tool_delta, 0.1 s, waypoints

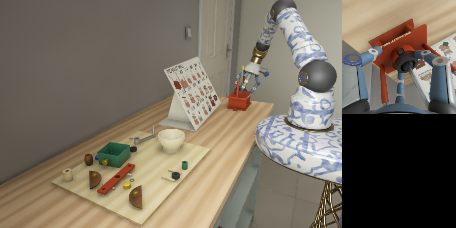R 406 373 1373, -33 94 -4, -93 -33 -14, 74, tips 0 -50 147, 33 27 146, -33 26 146. Base. Camera 475, -1 35 94, 100 2 0

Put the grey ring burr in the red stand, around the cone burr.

R500503501501500500499t500500500i498501500m503504500 B500500500
